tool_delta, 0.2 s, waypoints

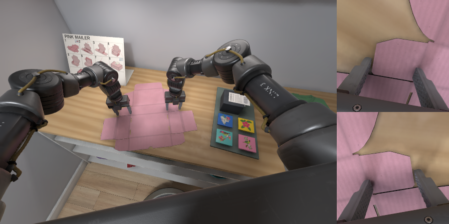R 31 629 510, -5 100 0, 99 5 12, 66. L -266 630 473, 4 100 1, 99 -4 12, 66. Head -10 53. Camera 643, 0 80 60, 100 0 0

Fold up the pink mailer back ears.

R500495494502500500499 L499507496498500500499
